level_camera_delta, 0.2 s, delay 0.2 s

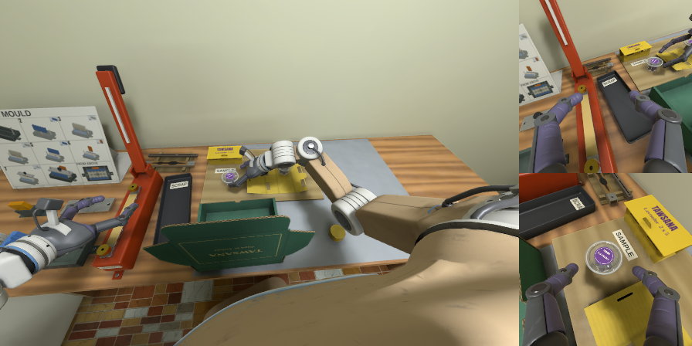R -84 526 435, -66 71 26, 37 1 93, 82, tips 0 -50 146, 0 49 147. L -358 384 224, 8 49 87, 98 13 -17, 70, tips 0 43 147, 0 -43 147. Base. Camera 596, 0 76 65, 100 0 0

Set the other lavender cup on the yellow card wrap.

R493511503501501500501t500499500i500500500 L500500500500500500501i500500500 B500500500
